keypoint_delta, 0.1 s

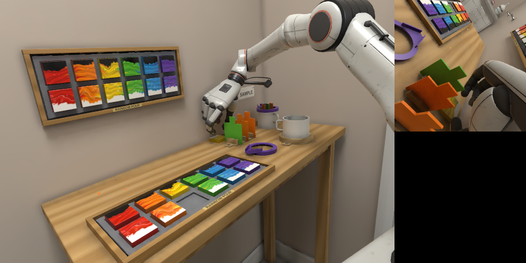R 58 242 876, -24 95 21, -66 0 -75, 32, tips 22 30 159, 22 103 160, 9 62 105, -14 57 94, -30 55 85. Base. Camera 280, -3 26 97, 100 10 0

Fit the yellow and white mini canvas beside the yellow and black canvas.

R499499501505502502499502496t500500500i499500500m500500499r500500499l500500500 B500500500
